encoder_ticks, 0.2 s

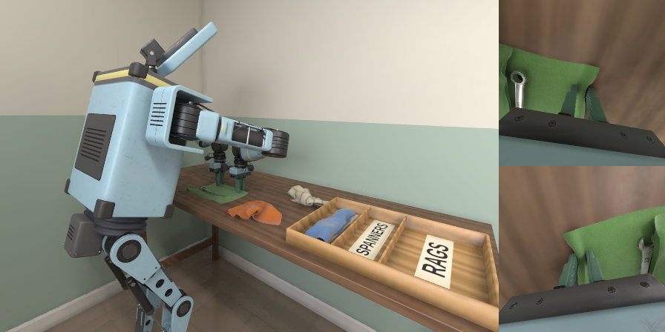R joints 94 27 -96 98 76 -79 -17, 453 -99 853, -1 0 -100, -100 0 1, 19. L joints 109 16 -116 93 90 -64 -15, 459 57 853, -1 0 -100, 100 -2 -1, 19. Torso joints 467. Base. Camera -409 -887 1246, 74 63 -22, 65 -76 2
3116,2359,956,3164,2909,1144,1852,19,3289,2232,727,3101,3071,1318,1880,19,467,0,0,2048

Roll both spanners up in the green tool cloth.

3114,2361,955,3170,2905,1144,1857,16,3288,2233,725,3107,3067,1320,1889,16,467,0,0,2048
